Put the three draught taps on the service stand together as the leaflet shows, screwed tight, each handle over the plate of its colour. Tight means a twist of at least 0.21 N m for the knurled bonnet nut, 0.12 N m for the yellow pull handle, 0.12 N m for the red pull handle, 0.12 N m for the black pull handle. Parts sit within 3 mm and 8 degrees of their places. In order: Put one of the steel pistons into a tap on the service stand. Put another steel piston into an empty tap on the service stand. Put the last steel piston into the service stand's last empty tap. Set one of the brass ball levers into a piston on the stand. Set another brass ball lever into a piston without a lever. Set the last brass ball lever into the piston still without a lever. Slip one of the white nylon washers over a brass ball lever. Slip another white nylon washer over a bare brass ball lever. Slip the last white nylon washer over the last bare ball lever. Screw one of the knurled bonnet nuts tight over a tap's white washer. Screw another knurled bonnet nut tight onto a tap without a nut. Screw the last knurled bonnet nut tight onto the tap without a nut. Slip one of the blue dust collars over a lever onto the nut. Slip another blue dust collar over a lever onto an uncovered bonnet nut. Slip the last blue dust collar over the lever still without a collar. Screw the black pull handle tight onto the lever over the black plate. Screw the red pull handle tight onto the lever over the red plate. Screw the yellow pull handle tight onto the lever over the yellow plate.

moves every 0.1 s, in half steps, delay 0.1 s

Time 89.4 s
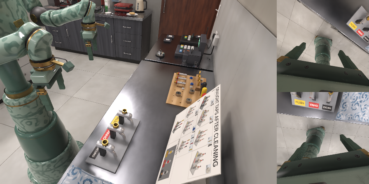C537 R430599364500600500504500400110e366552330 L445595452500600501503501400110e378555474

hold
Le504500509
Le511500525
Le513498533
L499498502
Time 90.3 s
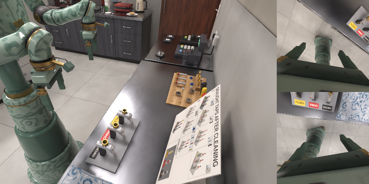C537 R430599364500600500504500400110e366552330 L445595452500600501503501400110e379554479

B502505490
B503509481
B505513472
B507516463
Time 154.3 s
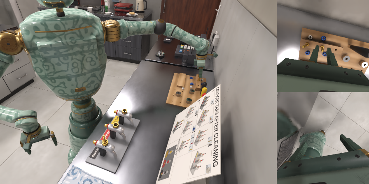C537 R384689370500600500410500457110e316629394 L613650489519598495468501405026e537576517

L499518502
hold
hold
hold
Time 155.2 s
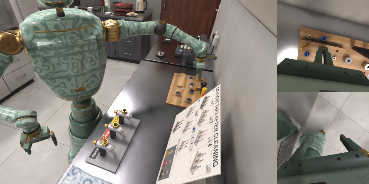C537 R384689370500600499410500457110e316629394 L613652489519598495468501405007e537577516

L499484502
L500470500
L498460499
L500462500
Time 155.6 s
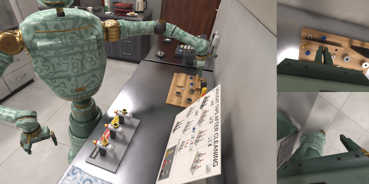C537 R384689370500600499410500457110e316629394 L613648489520598495468501405007e537576517

L499472502
L499482502
hold
L500498500
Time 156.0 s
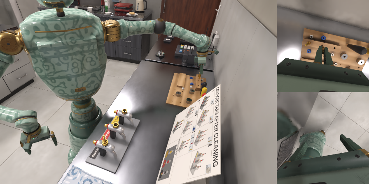C537 R384689370500600499410500457110e316629394 L613643489520598495468501405007e536575519

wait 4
L499498502
hold
hold
hold
L492484493
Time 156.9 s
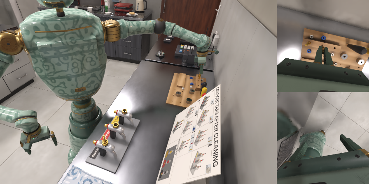C537 R384689370500600499410500457110e316629394 L613643489519598495468501405007e536575519

L480472483
L455472462
L433482441
L419486429
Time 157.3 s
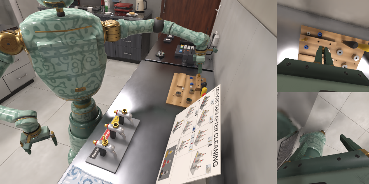C537 R384689370500600499410500457110e316629394 L604638482520598495468502405007e534574524

L416488427499502502500
L416488427e498502508
L416490427e501504498
L416488427e506502490
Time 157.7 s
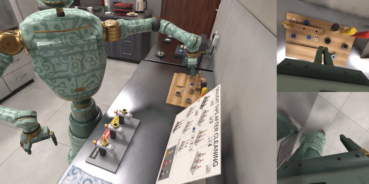C537 R384689370500600500410500457110e316629394 L589635468521598495468502405007e532574526

L415488424
L417488425
L414490426
L414490426499502502500
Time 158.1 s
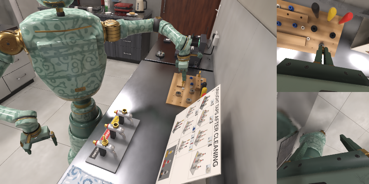C537 R384689370500600500410500457110e316629394 L570633450521598494468501405007e535574521

L414490426
L417488425
L417488428
L417488428
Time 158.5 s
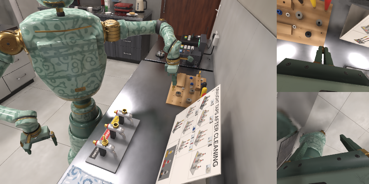C537 R384689370500600499410500457110e316629394 L554631436520598494467501406007e539574513

L416488427
L416488427e515496411
L417488428
L417486428500502500500
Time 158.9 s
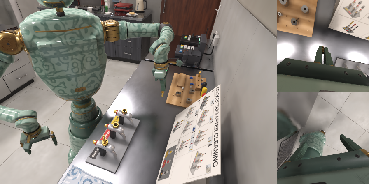C537 R384689370500600499410500457110e316629394 L535628418520598494467501406007e543574491

L417488428
L417488428
L417488428
L417488428
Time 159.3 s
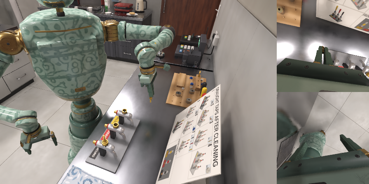C537 R384689370500600499410500457110e316629394 L517626402520598494466501406007e541572468

L417486428
L416488429499502502500
L417488428
L417486428
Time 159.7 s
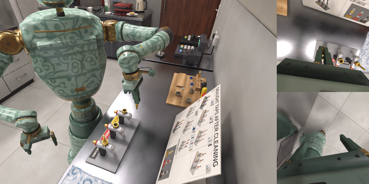C537 R384689370500600499410500457110e316629394 L500623387520598494466501406007e533569447

L417486428
L423492433498502499500
L434498442
L455508462
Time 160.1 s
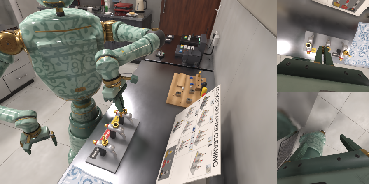C537 R384689370500600500410500457110e316629394 L484622372520598494465502406007e519566430

L477518479
hold
L500504500
hold
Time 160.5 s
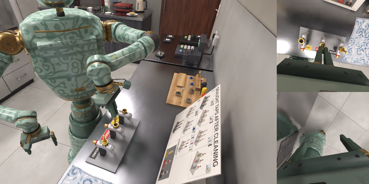C537 R384689370500600500410500457110e316629394 L481624369520598493465501406007e517567428

hold
L500500500
L500502500e503512502
L501510498e503516502
L503522499498500499500
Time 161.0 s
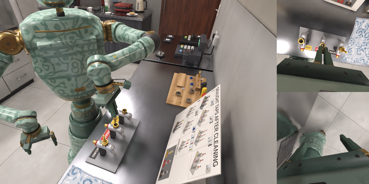C537 R384689370500600500410500457110e316629394 L481625369520598493465500406007e517569428

L501528498
L500532500
L499528502499500502500
L499522502
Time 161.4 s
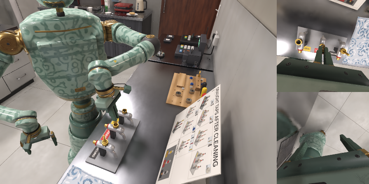C537 R384689370500600500410500457110e316629394 L481630369520598493465500406007e517572427

L500518500
L500516500500504500500
L500510500500528500500
L500502500500546500500
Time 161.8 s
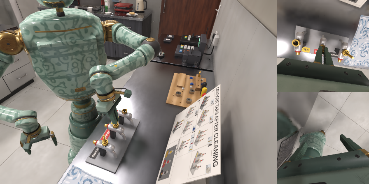C537 R384689370500600500410500457110e316629394 L481635369519598492462500408007e518576428

L499500502500510500500
L501500503500466500500
L499500502500464500500
hold
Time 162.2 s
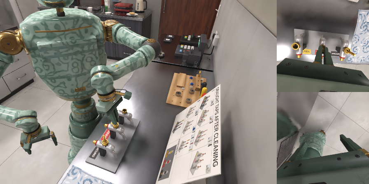C537 R384689370500600499410500457110e316629394 L481635369519598491459500409007e518576428

hold
L500500500500500500500
hold
L500500500500500500515
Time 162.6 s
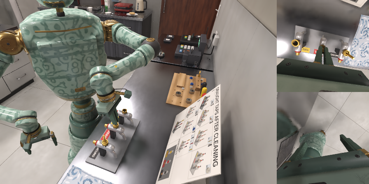C537 R384689370500600500410500457110e316629394 L481635369520598492465500406007e517575427

hold
hold
hold
L499494502
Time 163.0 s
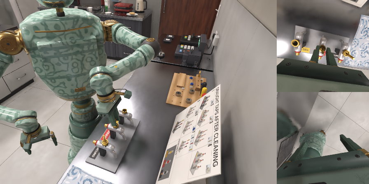C537 R384689370500600500410500457110e316629394 L481635369520598492465500406022e517575428

L499478502
L502458504
L509428508e508458510
L519410518501500498500e515446518
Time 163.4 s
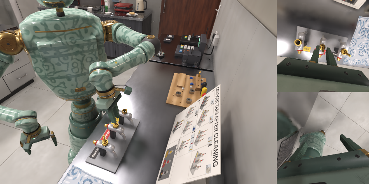C537 R384689370500600500410500457110e316629394 L482627369520598492465499406022e518570429

L539416540e531450537
L559438558499498497504
L575472570499498497500
L581500576500500496500
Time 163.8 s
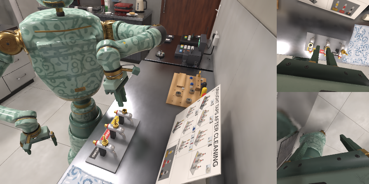C537 R384689370500600500410500457110e316629394 L493614380521597491465499406026e527562440

L583514580
L583518580500498496500
L583518580
L582518581e538528604
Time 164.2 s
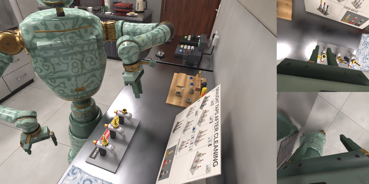C537 R384689370500600500410500457110e316629394 L508616395524597491466499406026e536564455

L582520581502500497500e532532610
L583520580500500496500
L581518579500498496500
L581518579500498496500
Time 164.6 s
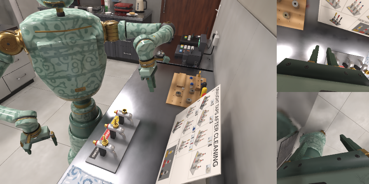C537 R384689370500600500410500457110e316629394 L527621414526596490466500406026e543571484

L581518579
L581518579499500497500
L583516580498498496500
L581516579499498495500
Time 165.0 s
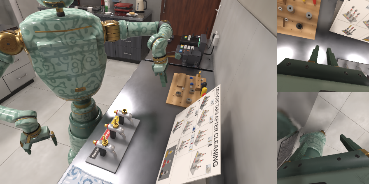C537 R384689370500600500410500457110e316629394 L545625431528595490466499406026e540574507

L581516579
L581516579500500496500
L579516578
L579516578498498496500e468506562
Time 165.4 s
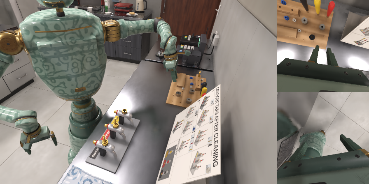C537 R384689370500600500410500457110e316629394 L559628445530595490467500406026e535574521

L581516579498498496500e468512553
L579516578499500495500
L581518579
L581516579500498496500
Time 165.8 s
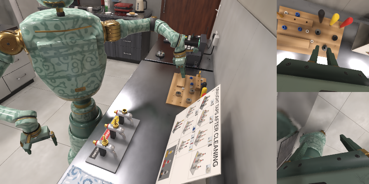C537 R384689370500600499410500457110e316629394 L576631462532594489467500406026e528575532

L581516579499498495500
L581516576e490510513
L579516578499500497500e493512508
L581514576499500495500e499510502
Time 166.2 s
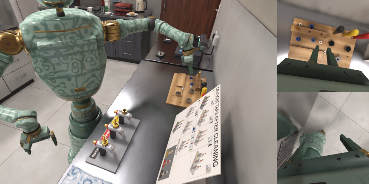C537 R384689370500600500410500457110e316629394 L593635479534593488468500405026e525576537

L581514576e506510494
L579516575499498495500
L576518568
L566518560
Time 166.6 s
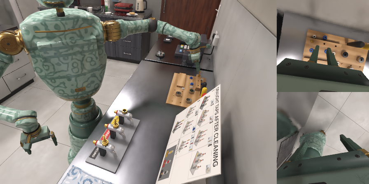C537 R384689370500600499410500457110e316629394 L612640498537592488468500405026e527578534

L545520538500500496500
L522522518
L506514506
hold
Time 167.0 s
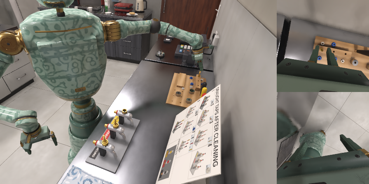C537 R384689370500600499410500457110e316629394 L618644503538592488468500405026e530579530

L501500498
hold
hold
L497510501
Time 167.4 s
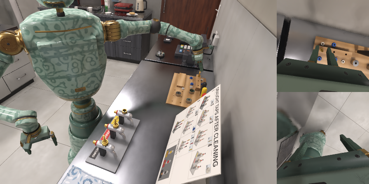C537 R384689370500600499410500457110e316629394 L618644503538591488468501405026e530579530

L496520500
L496528500499500502500
L498530499
L500526500
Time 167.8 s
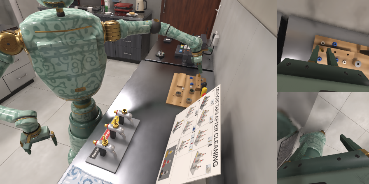C537 R384689370500600499410500457110e316629394 L618650503538592487468500405026e530579529

L500518500
hold
hold
L497500501
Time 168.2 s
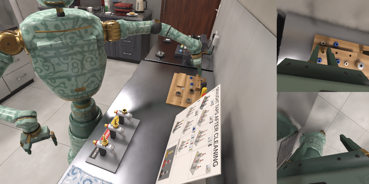C537 R384689370500600499410500457110e316629394 L618652503538592487468500405026e531579528

L497500501500498500474
hold
L500498500500500500500
hold
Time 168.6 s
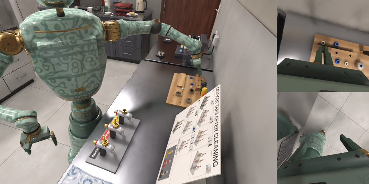C537 R384689370500600499410500457110e316629394 L618652503538592487469500405007e531579528

L500494500
L500484500
L500472500
L500462500
L500462500e492502509
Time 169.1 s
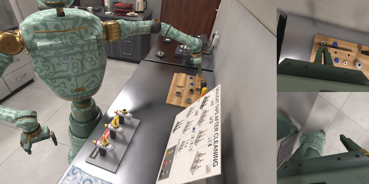C537 R384689370500600499410500457110e316629394 L618649503538592487469500405007e530579529

L499470502e492506509
L500482500
hold
hold
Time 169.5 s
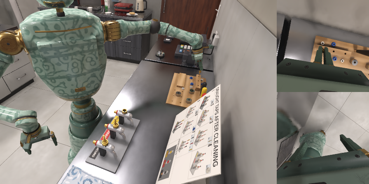C537 R384689370500600499410500457110e316629394 L618643503538592487469500405007e529579531

hold
L490486494502504501500
L478472482502508501500
L451472461502516504500
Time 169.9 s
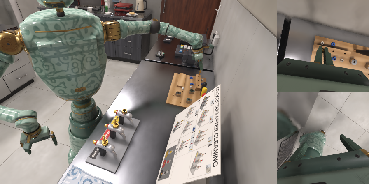C537 R384689370500600500410500457110e316629394 L617641502537592487467500406007e528579532

L428480441504524505500
L416486429506528506500
L414488426505530508500e484500519
L412490424505530508500e492504509
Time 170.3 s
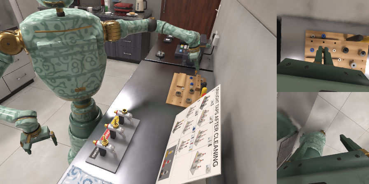C537 R384689370500600499410500457110e316629394 L604637491534593485454503411007e525578537

L411490426503532507500
L411490426503532507500
L411488426502532508500
L411488423500532507500e507496492
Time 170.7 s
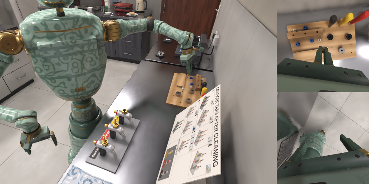C537 R384689370500600499410500457110e316629394 L584634474525595481433503426007e523577538

L411488423501532505500e512502488
L411488426501532505500
L411488426500532504500
L411490423500532504500
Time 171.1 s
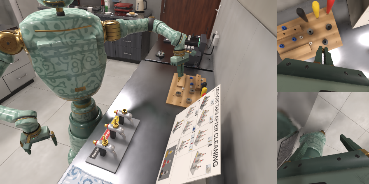C537 R384689370500600500410500457110e316628395 L568632460519596478419502441007e525577536

L411488423500532504500
L411486426498530503500e529502459
L411488426498530503500
L411488426498532503500
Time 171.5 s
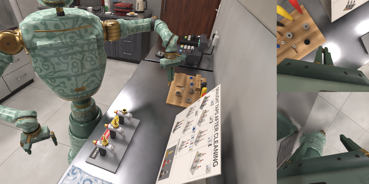C537 R384689370500600499410500457110e316629394 L547629442510596473407500463007e532575526

L411486426496532502500
L411486426495532501500
L411486426495532501500
L413486427495530501500
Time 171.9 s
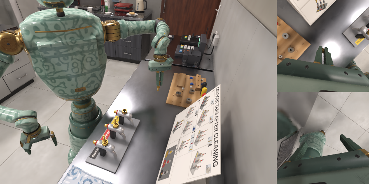C537 R384689370500600499410500457110e316629394 L529627426503595470401498486007e539574511

L413486427495530501500
L413486427495530501500e517490405
L413486427492530502500e509486403
L413486427490530501500e503486404
